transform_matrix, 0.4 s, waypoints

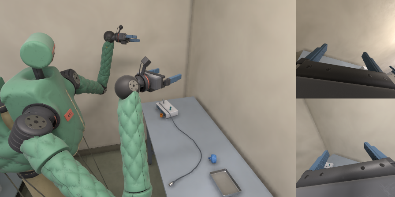R 644 -135 1513, 78 62 -7, 63 -77 7, 110. L 533 560 1500, 97 -24 -7, -18 -88 44, 110. Base. Camera 521 -841 1827, 5 85 -52, 100 -8 -4
right matrix: 0.012 0.629 0.778 0.644 0.101 -0.774 0.625 -0.135 0.995 0.071 -0.073 1.513; gripper: 0.110
left matrix: 0.164 -0.182 0.970 0.533 0.410 -0.881 -0.235 0.560 0.897 0.436 -0.069 1.500; gripper: 0.110
base: 0.000 0.000 0.000

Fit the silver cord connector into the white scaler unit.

right matrix: 0.011 0.629 0.778 0.645 0.101 -0.774 0.625 -0.135 0.995 0.072 -0.072 1.513
left matrix: 0.281 -0.543 0.791 0.570 0.440 -0.660 -0.609 0.464 0.853 0.519 0.053 1.484
